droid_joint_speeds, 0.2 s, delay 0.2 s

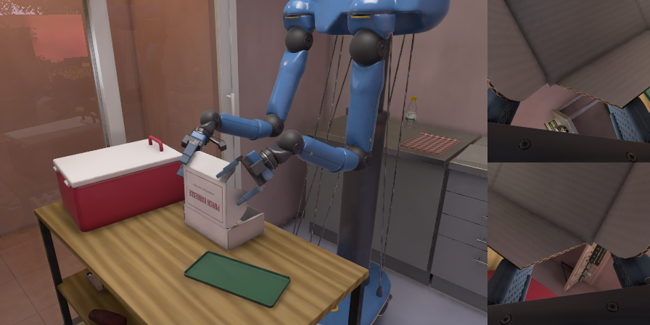R joints -17 18 93 27 -57 33, 657 54 208, 63 59 -50, -1 64 76, 78. L joints 12 -5 122 13 -59 49, 571 275 209, 87 -1 -50, -43 48 -77, 86. Torso joints 685. Base. Camera 890 1212 674, -34 -87 -36, -93 37 -2

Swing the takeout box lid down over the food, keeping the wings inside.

[-0.18, 0.10, 0.05, -0.47, -0.41, 0.49, 0.20, -0.24, 0.19, 0.01, -0.39, -0.55, 0.42, 0.20, 0.000, 0.000, 0.000, 0.00]
